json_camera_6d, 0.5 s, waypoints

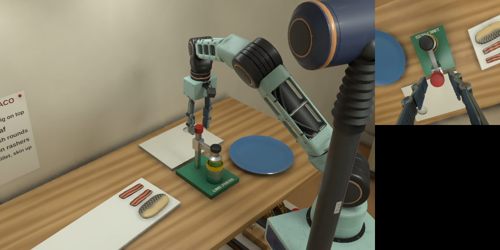R 38 0 1515, -1 84 55, -78 33 -53, 52. Base. Camera 1025, 1 -84 -54
{"arm": {"position": [0.038, 0.000, 1.515], "rotation": [0.628, 0.432, -0.647, -0.778, 0.334, -0.532], "gripper": 0.052}, "base": [0.000, 0.000, 0.000]}

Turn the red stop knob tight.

{"arm": {"position": [0.059, -0.035, 1.463], "rotation": [0.689, 0.404, -0.602, -0.725, 0.368, -0.583], "gripper": 0.080}, "base": [0.000, 0.000, 0.000]}
